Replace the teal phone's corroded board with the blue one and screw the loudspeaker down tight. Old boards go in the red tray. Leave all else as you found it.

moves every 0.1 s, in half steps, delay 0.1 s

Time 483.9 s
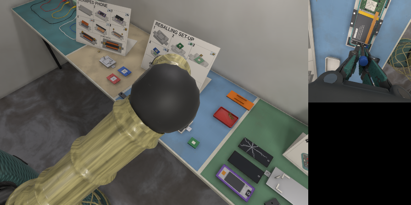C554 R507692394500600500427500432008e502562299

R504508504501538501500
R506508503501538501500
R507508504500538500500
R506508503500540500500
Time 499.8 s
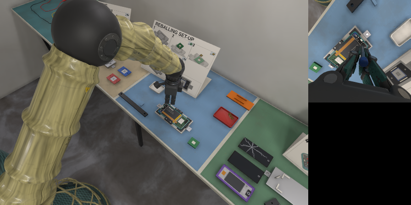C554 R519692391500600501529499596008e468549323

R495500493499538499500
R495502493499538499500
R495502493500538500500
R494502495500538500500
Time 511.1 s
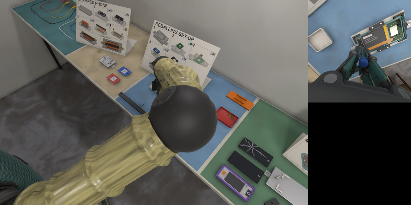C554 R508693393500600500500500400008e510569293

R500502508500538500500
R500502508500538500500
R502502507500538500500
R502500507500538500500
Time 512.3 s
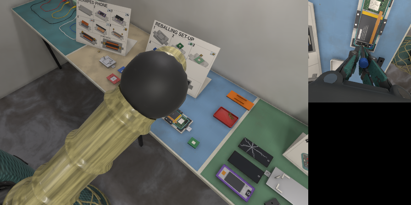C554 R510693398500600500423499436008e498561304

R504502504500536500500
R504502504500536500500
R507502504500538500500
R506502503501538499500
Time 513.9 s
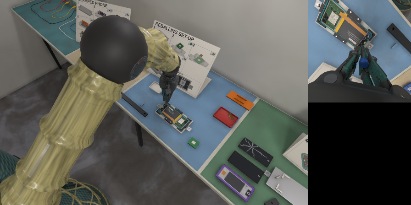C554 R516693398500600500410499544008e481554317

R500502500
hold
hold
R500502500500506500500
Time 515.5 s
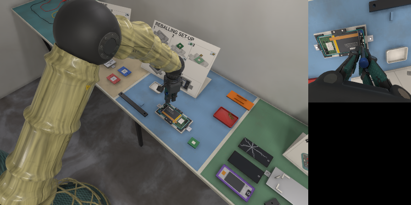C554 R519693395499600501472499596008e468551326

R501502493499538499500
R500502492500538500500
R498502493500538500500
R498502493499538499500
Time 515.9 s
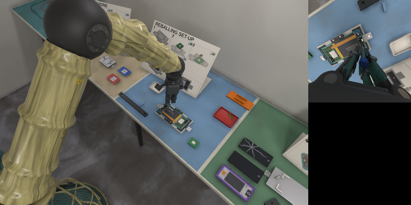C554 R519693393499600501501499600008e463551329

R498502493499536499500
R498502493500536500500
R498502493500538500500
R497502492499538499500
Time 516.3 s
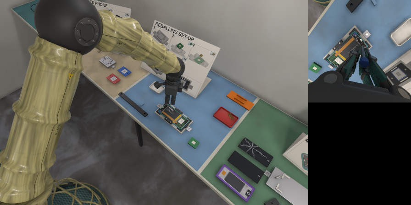C554 R519693392499600501529500596008e458551332

R494502495499538499500
R494502495499538499500
R495502493500538500500
R495502493500536500500
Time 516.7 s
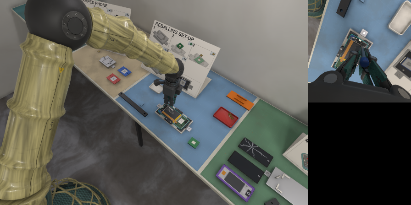C554 R518693390500600500555500583008e452551335

R494502495500536500500
R494502495499538499500
R494502495499538499500
R494502495499538499500
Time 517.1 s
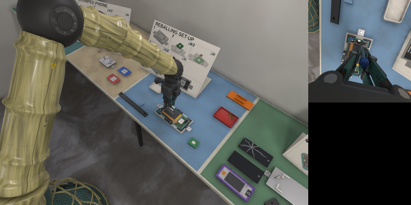C554 R517693389500600500576500564008e447552339

R494502495500538500500
R493502496500536500500
R494502497500536500500
R494502497499538499500
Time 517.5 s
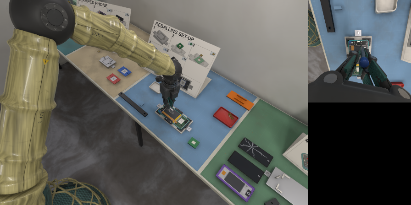C554 R516693388500600501591500541008e441553342

R491502498497538500500
R491502498497538500500
R493502499500538500500
R493502499500536500500
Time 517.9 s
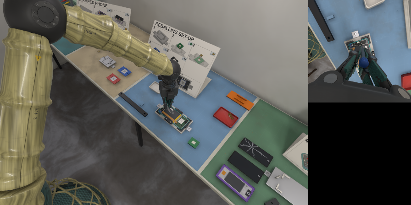C554 R514693388500600501599500512008e435555346

R493502499499536499500
R492502500499538499500
R492502500500538500500
R492502500500538500500
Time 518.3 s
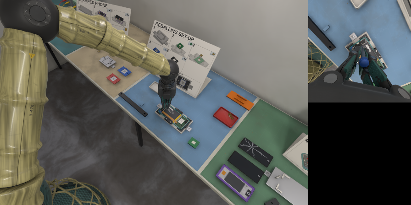C554 R513693388500600501599500484008e429557350

R492502500499538501500
R492502503497538500500
R492502503499538499500
R492502503500538500500
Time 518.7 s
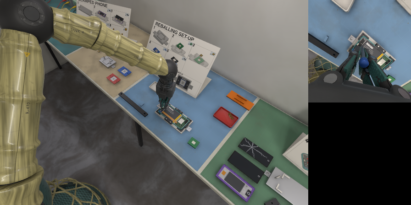C554 R511693388501600500590500456008e423561354

R493500502500536500500e485510511
R494500503500536500500e492506506
R493502505500538500500e499502501
R496502504499530501500
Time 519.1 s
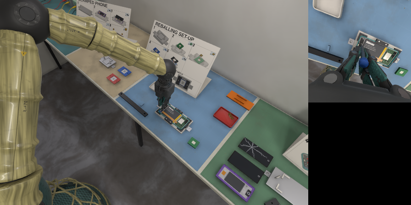C554 R510693389500600500574500433008e421562355

hold
R500502500500502500500
hold
hold
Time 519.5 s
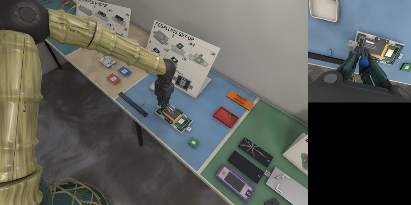C554 R510693389500600500570500429008e421562355

R500496500e504494496
R500494500500492500500e514486488
R507494495500452500500e537472472
R515498489500410500500e563462458
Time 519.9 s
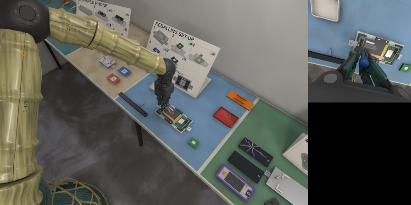C554 R510692389500600500580500440008e425559352

R519498491500388500500e577460449
R520500496500384500500e581466447
R520498502500386500500e581474447
R520498505500386500500e581480447
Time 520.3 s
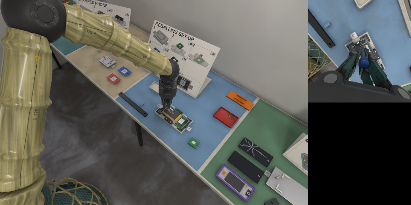C554 R515692388500600500598500521008e442552341

R519498509501386501500e581484447
R516498515501386501500e581490450
R512500516500386500500e579496453
R508500518500386500500e575502454
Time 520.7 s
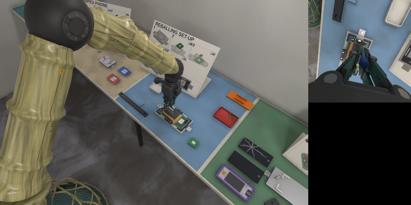C554 R518692390500600500557500582008e455549333

R504500520501388501500e572506455
R499498521501386501500e570510456
R495498523501386499500e568512456
R490500520501386499500e565516459
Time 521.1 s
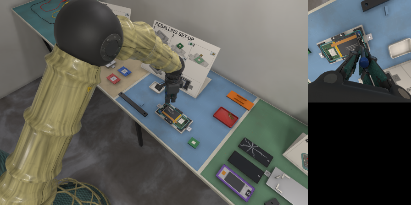C554 R519692395500600500464500593008e474551321

R485500516501386501500
R485498513501386501500
R482500511500386500500
R478500507500386500500
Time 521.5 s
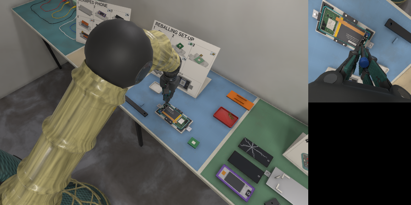C554 R516692398500600500410500543008e484554314

R477500501500388500500
R479500497501388501500e560532455
R480500492501386501500e562536451
R482500487500386500500e558536452
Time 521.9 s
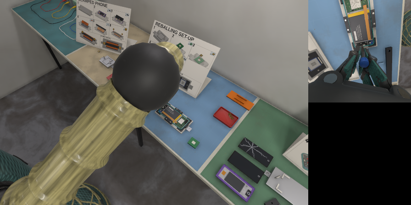C554 R511692398500600500413500450008e499562303

R484498485500386500500
R487498482500386500500
R494500480500386500500
R495502479500386503500e550544454
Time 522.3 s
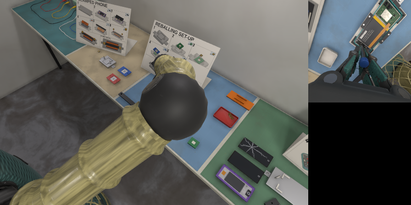C554 R508692394501600500481500402008e510569293

R501500479500388503500e549548456
R505500480500390500500e542544457
R508500483500392500500e537542463
R511500485500394500500e533540468
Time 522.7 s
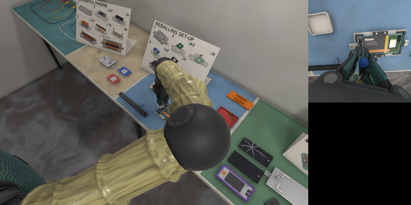C554 R509692390500600500560500420008e519579284

R515498489500396500500e528538469
R515500492500396500500e540564466
R513500495500420500500e542574466
R508500497500462500500e525544479
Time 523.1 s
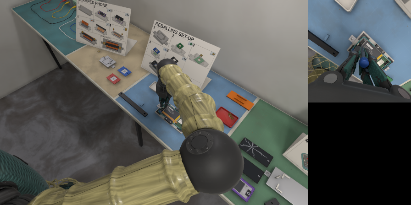C554 R513692388500600500598500480008e527591277

hold
hold
R497498500500500500500
hold
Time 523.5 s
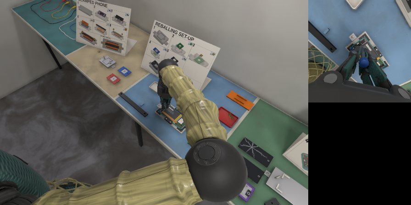C554 R513692388500600500599500484008e528593276

hold
hold
hold
hold
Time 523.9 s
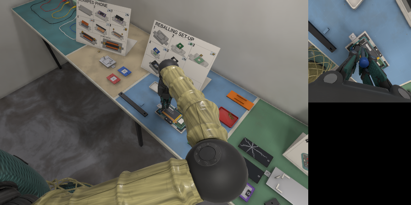C554 R513692388500600500599500484008e528593276

hold
R497502500
R497506500
hold
R499502499
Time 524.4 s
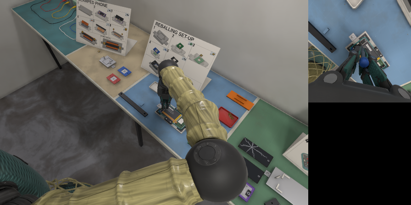C554 R513693388500600500599500484008e528593276

hold
hold
hold
R497500500500508500500
R494502500500522500500
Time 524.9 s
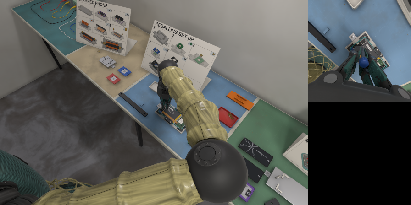C554 R513693388500600500599500483008e528593276

R493502502499534501500
R492502503499538501500
R492502506499538499500
R492502503499538499500
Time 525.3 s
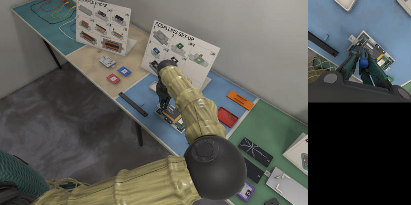C554 R511693388500600500592500460008e526590278

R492502503500538500500
R493502502500538500500
R494502503500538500500
R496500504499538501500
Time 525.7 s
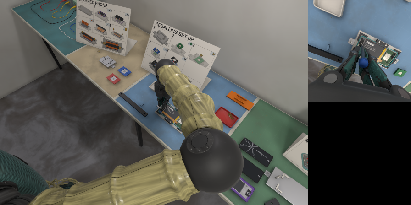C554 R510693389501600500576499436008e524586280

R495500506499538501500
R496502507500538500500
R496502507500538500500
R496502507500538500500
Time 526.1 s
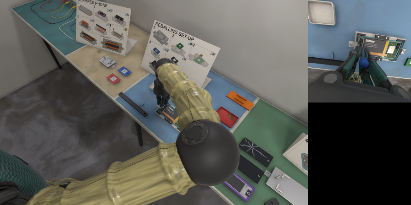C554 R509693390500600500555500417008e522583283

R496502507500536500500
R496500507500536500500
R496502507500538500500
R496502507500538500500
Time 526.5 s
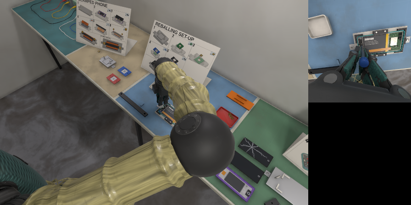C554 R509693392500600500530500405008e519580286

R497500506500538500500
R497500506500538500500
R499502507500536500500
R499502507500536500500
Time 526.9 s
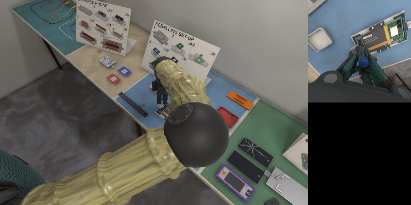C554 R508693393500600500501500400008e516576289

R499502507500538500500
R500500508500538500500
R502502507500538500500
R502502507500536500500
